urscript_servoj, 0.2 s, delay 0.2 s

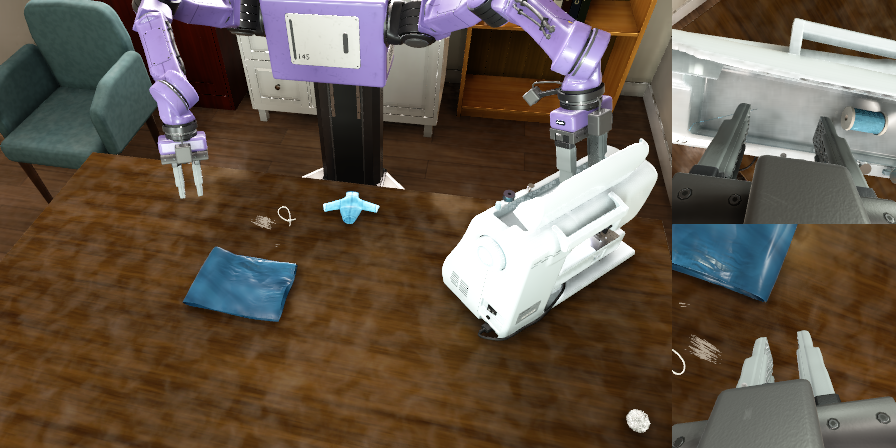R joints 125 24 50 74 -43 -72 28, 662 -166 164, 34 5 -94, 48 -87 13, 26. L joints 138 38 15 40 -20 -92 53, 602 606 285, 25 25 -93, 71 -70 0, 62. Torso joints 584. Camera 1359 384 923, -64 -21 -74, -24 97 -7
servoj([2.1773, 0.4268, 0.8655, 1.2996, -0.7520, -1.2479, 0.4892]) # right
rq_move(184) # right
servoj([2.4077, 0.6680, 0.2541, 0.6995, -0.3433, -1.6047, 0.9265]) # left
rq_move(88) # left
set_torso([0.584])

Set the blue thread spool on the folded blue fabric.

servoj([2.3317, 0.5604, 0.3127, 0.6691, -0.4066, -1.5071, 0.9906]) # left
